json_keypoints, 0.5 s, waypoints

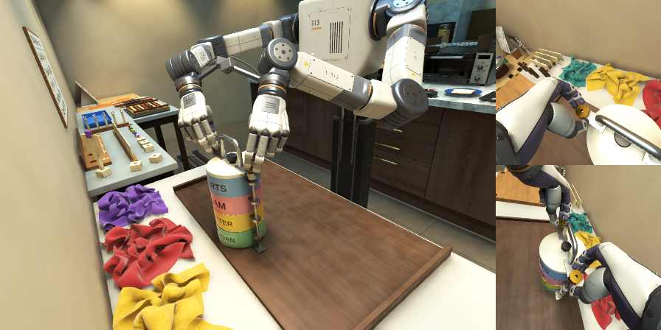R 669 15 252, -20 20 -96, 70 71 0, 28, tips 15 26 124, 24 69 126, 6 68 126, -10 39 64, -21 39 58. L 691 180 254, 20 -19 -96, -70 -71 0, 26, tips 16 -27 124, 24 -68 125, 6 -68 125, -10 -42 56, -22 -41 51. Base. Camera 1019 556 488, -58 -69 -43, -73 68 -10
{"right": {"points": [692.7, -8.7, 367.2, 652.0, -1.8, 252.0, 685.7, 32.4, 252.1], "thumb": [14.6, 25.6, 124.2], "index": [23.5, 68.7, 125.8], "middle": [6.3, 68.4, 125.6], "ring": [-9.9, 39.2, 63.5], "little": [-21.3, 39.3, 58.2]}, "left": {"points": [666.5, 203.5, 369.6, 674.5, 163.9, 254.2, 706.9, 196.9, 254.4], "thumb": [15.6, -26.6, 124.1], "index": [24.2, -67.8, 125.2], "middle": [6.3, -67.9, 125.3], "ring": [-10.0, -42.0, 56.1], "little": [-21.9, -41.4, 50.6]}, "base": [0.0, 0.0, 0.000]}

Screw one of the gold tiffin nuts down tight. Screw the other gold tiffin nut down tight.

{"right": {"points": [691.7, -8.7, 366.9, 659.0, 5.7, 251.6, 679.2, 24.2, 251.4], "thumb": [14.6, 30.6, 124.2], "index": [23.5, 61.7, 125.3], "middle": [6.3, 62.4, 125.6], "ring": [-10.0, 39.9, 65.1], "little": [-21.3, 39.3, 60.0]}, "left": {"points": [670.8, 205.0, 368.8, 677.5, 166.4, 253.6, 707.8, 193.4, 253.5], "thumb": [14.6, -30.6, 124.1], "index": [23.3, -68.4, 125.3], "middle": [6.3, -62.9, 125.3], "ring": [-10.0, -40.0, 66.1], "little": [-20.9, -39.4, 59.6]}}
